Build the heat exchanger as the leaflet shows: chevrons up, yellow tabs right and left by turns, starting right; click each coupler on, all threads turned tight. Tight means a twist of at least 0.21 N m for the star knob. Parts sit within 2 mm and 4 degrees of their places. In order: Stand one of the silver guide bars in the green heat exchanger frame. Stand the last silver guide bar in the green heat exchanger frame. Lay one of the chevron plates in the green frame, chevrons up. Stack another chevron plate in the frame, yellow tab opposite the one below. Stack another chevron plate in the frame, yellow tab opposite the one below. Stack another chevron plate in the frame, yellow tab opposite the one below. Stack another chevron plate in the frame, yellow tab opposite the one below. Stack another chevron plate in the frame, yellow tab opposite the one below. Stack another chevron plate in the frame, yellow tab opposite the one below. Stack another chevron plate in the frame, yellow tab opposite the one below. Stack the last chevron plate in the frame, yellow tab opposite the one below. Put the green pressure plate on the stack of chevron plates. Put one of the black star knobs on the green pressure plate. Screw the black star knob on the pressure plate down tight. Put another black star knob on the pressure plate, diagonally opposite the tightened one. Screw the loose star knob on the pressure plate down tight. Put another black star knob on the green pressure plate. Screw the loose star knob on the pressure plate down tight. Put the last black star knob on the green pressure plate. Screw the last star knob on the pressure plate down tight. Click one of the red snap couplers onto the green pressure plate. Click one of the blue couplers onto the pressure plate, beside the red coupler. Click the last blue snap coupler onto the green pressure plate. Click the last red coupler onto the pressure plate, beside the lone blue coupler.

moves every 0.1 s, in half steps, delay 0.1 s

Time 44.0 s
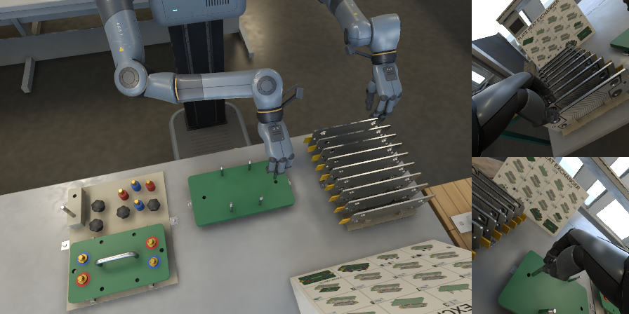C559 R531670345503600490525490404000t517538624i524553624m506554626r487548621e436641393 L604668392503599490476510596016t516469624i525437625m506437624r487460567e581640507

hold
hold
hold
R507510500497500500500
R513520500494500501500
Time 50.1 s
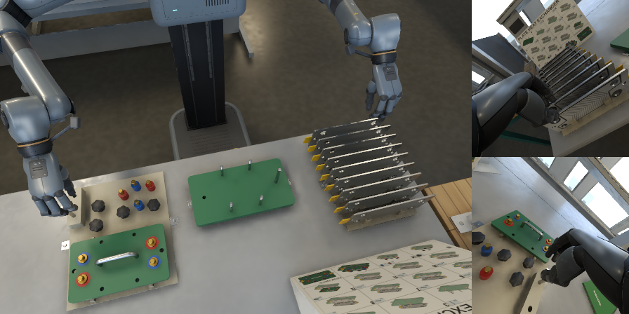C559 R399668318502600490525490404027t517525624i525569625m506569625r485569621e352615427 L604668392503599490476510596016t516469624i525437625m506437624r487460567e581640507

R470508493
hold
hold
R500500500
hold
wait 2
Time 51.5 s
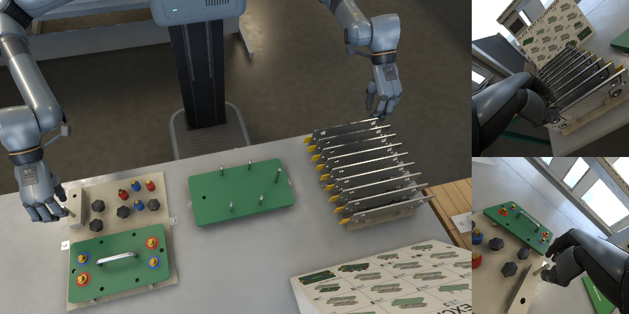C559 R394675317502600490525490404027t517525624i525569625m506569625r485569621e353617428 L604668392503599490476510596016t516469624i525437625m506437624r487460567e581640507

R500522500
R500518500
hold
hold
hold
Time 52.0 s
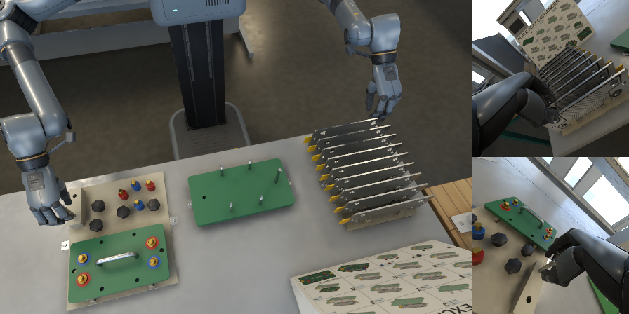C559 R394680317503600491525491404027t517525624i525569625m506569625r485569621e353620428 L604668392503599490476510596016t516469624i525437625m506437624r487460567e581640507

R499500502t500506500i499494500m500495500r501494500
hold
Rt500505500i499494500m500494500r501494500
Rt500505500i499494500m500494500r501494500
Rt500505500i499494500m500494500r501494500
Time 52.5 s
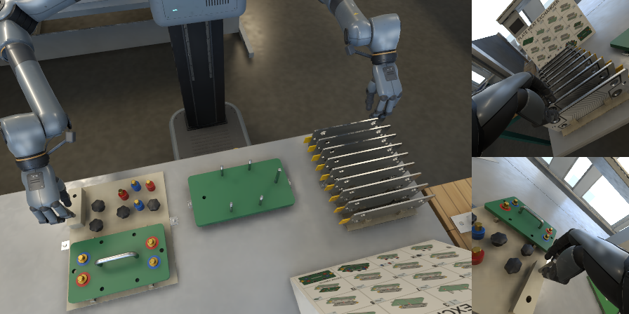C559 R394680317503600491525490404015t517531624i525562625m506563625r486562621e353620428 L604668392503599490476510596016t516469624i525437625m506437624r487460567e581640507

Rt500505500i499493500m500494500r501494500
Rt500505500i499493500m500494500r501494500
Rt500505500i499494500m500494500r501494499
Rt500502499i500497499m500499499r500494499
Rt501506497i500496497m500499498r500495500
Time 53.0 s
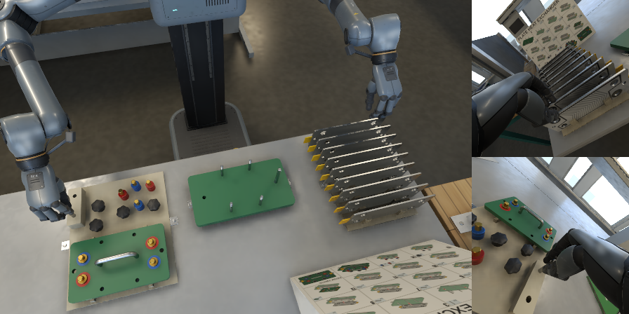C559 R394680317503600491525490404002t517536624i524554626m506555626r487552621e353620428 L604668392503599490476510596016t516469624i525437625m506437624r487460567e581640507

Rt501511496i500494497m500497498
Rt501512496m500496498
Rt501508498i500498499
Ri500497499
hold
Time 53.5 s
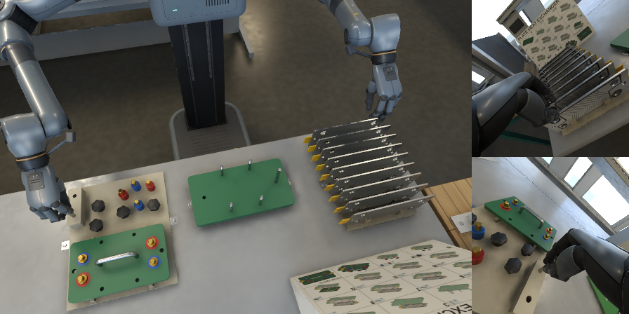C559 R394680317503600491525490404000t517538623i524552624m506556625r487548621e353620428 L604668392503599490476510596016t516469624i525437625m506437624r487460567e581640507

Rm500495498
hold
R500492500
R500478500
R500462500
R500450500
R513440502 L500504500
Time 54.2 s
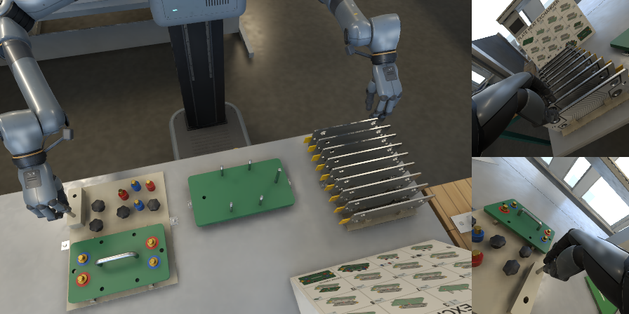C559 R394676317503600491525490404000t517538623i524552624m506556625r487548621e353617428 L604668392503599490476510596016t516469624i525437625m506437624r487460567e581640507

R538436509 L500512500
R565448513 L501522498
R590470517 L501530498
R604488515t501509497m500494497 L501532498
R609496514t501510496i500495498 L501532498
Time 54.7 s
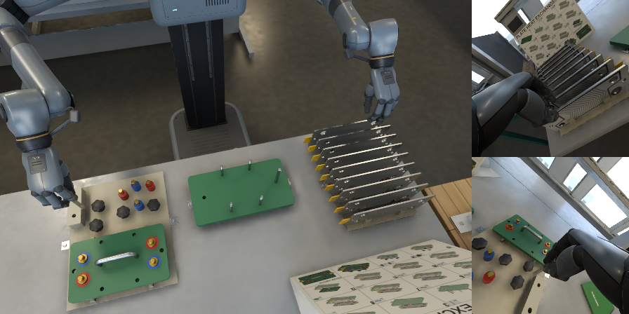C559 R406663320503600491525490404000t517538623i524552624m506556625r487548621e353614426 L604672392503599490476510596016t516469624i525437625m506437624r487460567e580641507

R609500514t501512496 L500530500
R608500516 L500524500
R610498517 L500516500t500494500i499506500m500504500
R610498517m500493497
R608500516e557536450 Lt500494500i499506500m500504500
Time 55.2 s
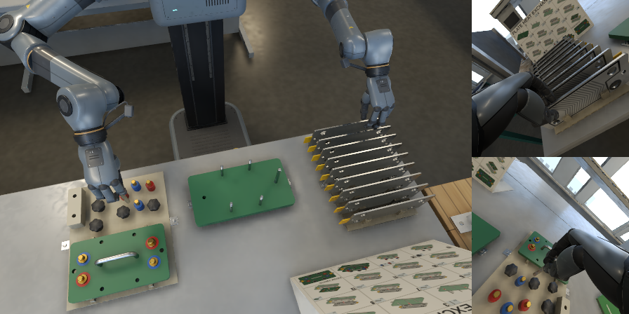C559 R435662324502600491525491404000t517539623i524551624m506556625r487548621e363627415 L604679391503599490476510596014t516468624i525438625m506438624r487460567e579644507

R608502516e563532449 L500500500t500495500i499506500m500504501
R607508517e566532455 Lt500495500i499506500m500504501
R606518519e569534461 Lt500495500i500502499m500505500
R594528520 Lt501494498i500505498m500503498
R578534519 Lt502483493i499511496m500507496r500500497
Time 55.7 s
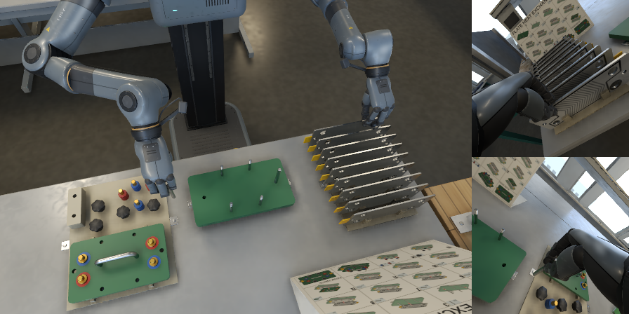C559 R464664328502600491525491404000t517539623i524551624m506556625r487548621e380636402 L604679391503599490476511596001t516462624i524445626m506444626r487460567e579644507

R556530515 Lt504473488i499516494m500512493
R534520511 Lt504471486i499517493m500513493r500500497
R517510508 Lt505471486i499518492m500514493r500500497
R506502502 Lr500500497
Lr500500497
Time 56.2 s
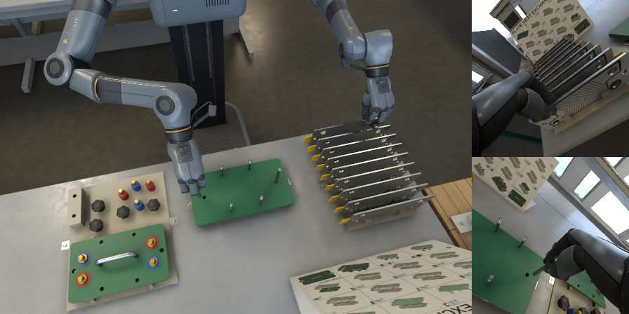C559 R478671331503600491525491404000t517539623i524551624m506556625r487548621e390641399 L604679391503599490476510596000t516460623i524446625m506445624r487460563e579644507

Lr500500497
hold
Lr500499497
hold
hold
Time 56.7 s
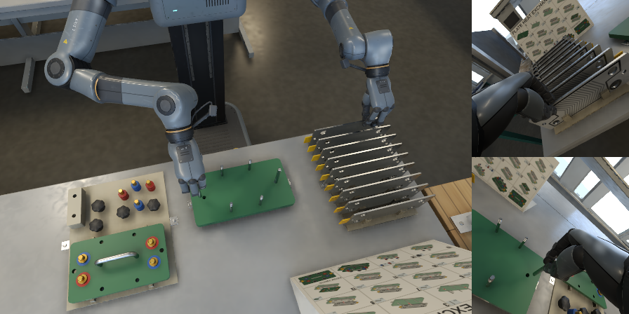C559 R478671331503600491525491404000t517539623i524551624m506556625r487548621e390641399 L604679391503599490476510596000t516460623i524446625m506445625r487459558e579644507

R511506508496500502500 Lm500513493r500499499
R521512516495500504500
R516514512
R505512504
R500512500
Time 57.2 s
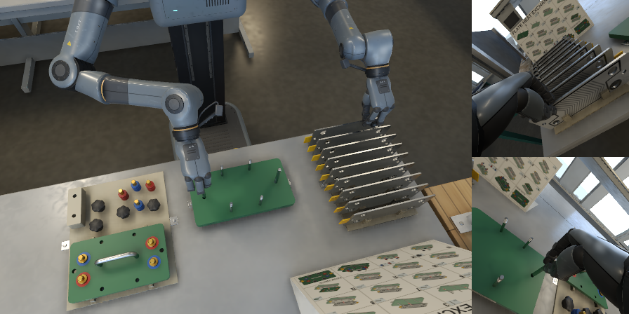C559 R481673333501599489525489404000t517539623i524551624m506556625r487548621e392643399 L604679391503599490476510596000t516460623i524446625m506445625r487458557e579644507

R500510500t501510497i500496499m500492496
R499510502
R499510502
R500508500
hold
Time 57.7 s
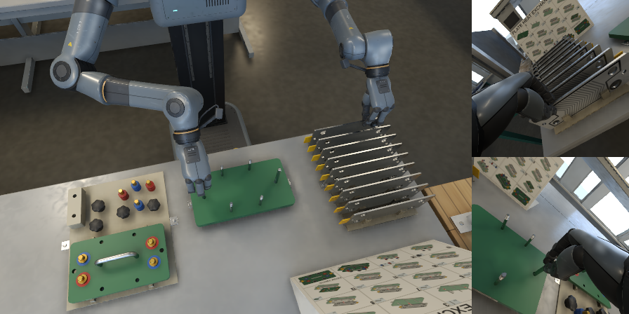C559 R481676333501599489525489404000t517539623i524551625m506556625r487548621e392644400 L604679391503599490476510596000t516460623i524446625m506445625r487458557e579644507

hold
hold
R499504502
R499510502
R500514500
R500512500t501508497i500497499m500494497
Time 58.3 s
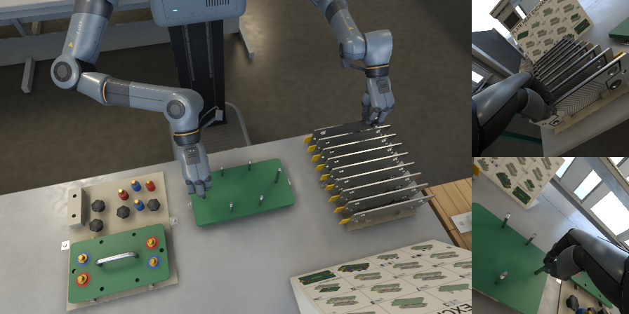C559 R481678333501599489525489404000t517539623i524551625m506556625r487548621e392644400 L604679391503599490476510596000t516460623i524446625m506445625r487458557e579644507

Rt500503499i500499499m500498499
Rt500499500i500501500m500501500r500501500
Rt500499500m500501500r500502500
Rt500498500i500502500m500502500r500503500
Rt500498500i500503500m500502500r500503500
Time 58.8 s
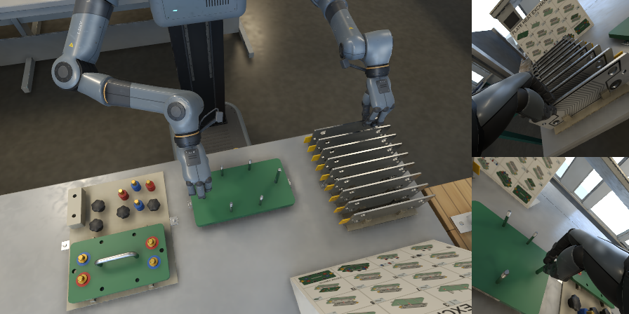C559 R481679333501599489525489404002t516537623i524552625m506558625r487550621e392645401 L604679391503599490476510596000t516460623i524446625m506445625r487458557e579644507

Rt500495500i501510501m500505500r499507500
R500500500t500489500i501515500m500511499r498519501
Rt500491500m500509499r499516501
Rm500505500r499510499
hold
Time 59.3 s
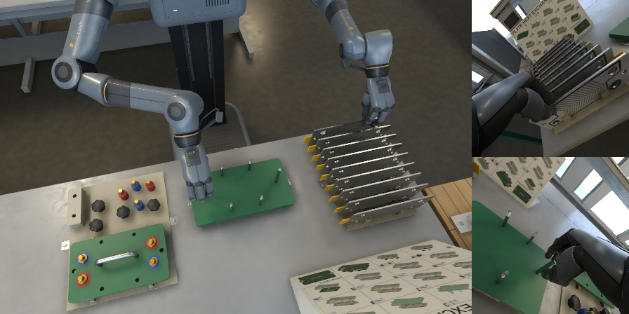C559 R481679333501599489525489404024t516527623i525567625m506568624r486567622e392645401 L604679391503599490476510596000t516460623i524446625m506445625r487458557e579644507

hold
L500496500
L500482500
R500498500t500497500i500503500m500502500r500503500 L500466500
R500482500t500491500i501508500m500508500r499508500e498488493 L497450500
R500464500t500486500i501513500m500513500r499512501 L496436499
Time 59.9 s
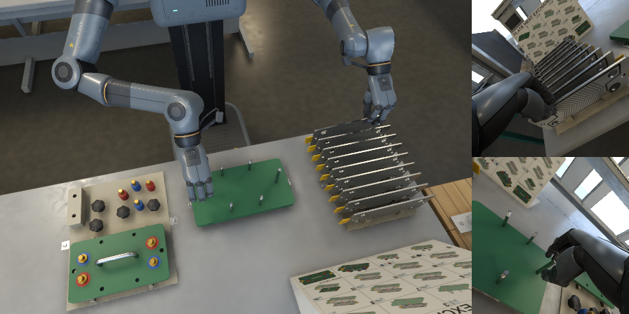C559 R481679333501599489525489404027t516525623i526569624m506569625r485569621e392645401 L604676391503599490476510596000t516460623i524446625m506445624r487458557e580643507

R499448502t500483500i502516500m500515500r499516500 L485424496
R502444504t500482500i502517500m500517500r499515500 L473418493
R518452519491498498500t501483500i502517500m500518500r498518500 L458418483500500503500
R539466539482498497500t501485500i501513501m500518500r498518500 L444422471504500505500
R557470560474496495500t500486498i501513498m500514499r499511500 L441440449508502509500
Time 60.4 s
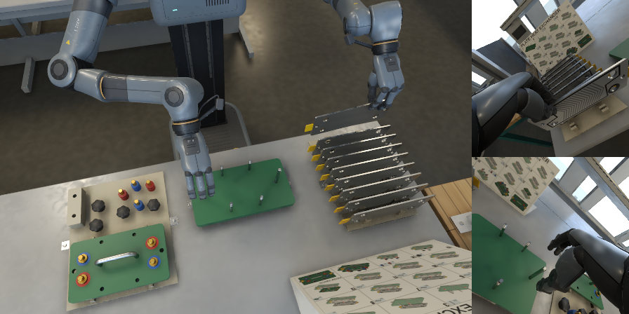C559 R483667335502599486525486404075t516501624i528593625m506593625r483592621e392642398 L598656389502599490475510596000t516460623i524446625m506446624r487458557e584638503

R569466571466494495500t500491498i501508498r499507500e530518500 L442460427515504514500
R575464576463494493500r500504500e540518497 L447476413518504516500
R578464573463494493500e551518495 L450484406518506519500
R576468559463494493500e556514495 L452490404519506522500
R576472542463494493500e559506491 L449490405519506522500
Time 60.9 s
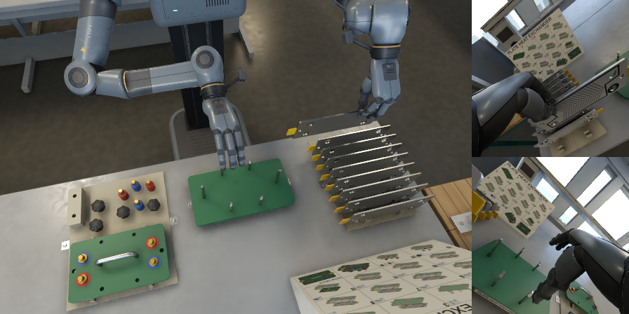C559 R501657352508590458528457414096t517487622i529606623m506607624r482607621e402647398 L583646371491599504478494597000t516460623i524446625m506446624r487458557e593630477

R574478521463494493500e557500487 L449492405517506520500
R572482501463494493500e554494488 L448492402517506520500
R571486485462494491500e552490487 L447492403518506519500
R570488477462494491500e552486487 L448492406517506518500t506471486i498519492m500511494r500499500
R569490474463494493500e554484488 L456494422514504515500
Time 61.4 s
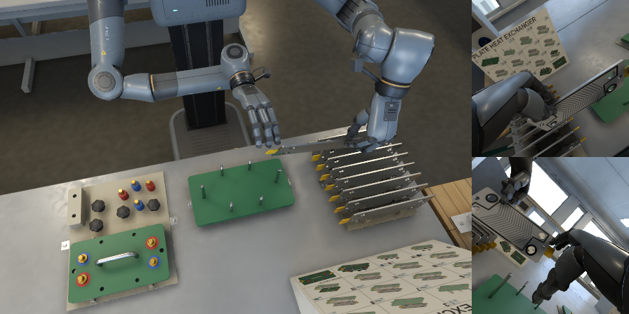C559 R521651355516569430527428436096t517487622i529606623m506607624r482607621e417646395 L569644346474594523487472595000t516460623i524446625m506446624r487458557e586624442

R570488473463494493500e558480489 L466496442509502512500
R571488475460494493500e562480491 L483498470505502506500
R568490476463494493500e564480495 L494500491
R557492477469496495500
R542492484478496496500
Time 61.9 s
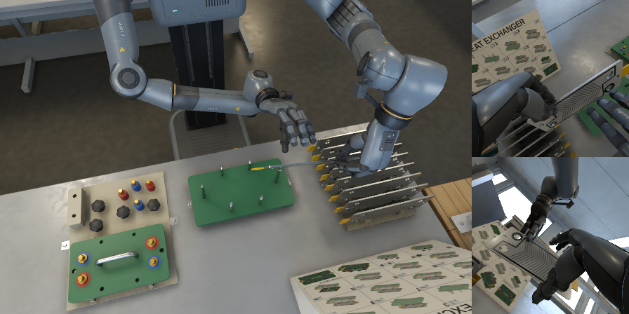C559 R540647347522539411524409466096t517487622i529606623m506607624r482607621e434641392 L561642333467589533492463592000t517460623i524446626m506446624r486457557e577618427

R522494491488496496500
hold
R498500499500500500500
L499498502499500502500
hold
